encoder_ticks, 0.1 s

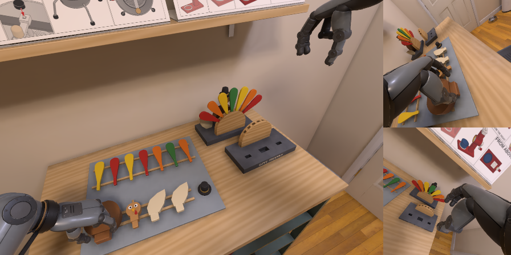R joints 50 89 -10 119 87 -93 43, 521 -311 431, 0 0 -100, 100 0 0, 58, tips 17 10 124, 27 84 125, 6 84 124, -13 40 66. L joints 6 63 -5 112 95 -79 -56, 475 305 71, 2 0 -100, -18 98 0, 30, tips 17 -14 124, 26 -78 125, 6 -44 74, -13 -40 66. Torso joints 710. Camera 195 109 592, 73 -22 -64, -33 -94 -5
2619,3059,1931,3400,3037,988,2537,58,17,10,124,27,84,125,6,84,124,-13,40,66,2117,2763,1989,3324,3131,1153,1412,30,17,-14,124,26,-78,125,6,-44,74,-13,-40,66,710

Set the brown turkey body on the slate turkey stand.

2619,3059,1931,3400,3037,987,2537,58,17,9,124,27,84,125,6,84,125,-13,40,67,2119,2758,1982,3316,3126,1156,1406,32,17,-13,124,26,-80,125,6,-44,75,-13,-40,67,710
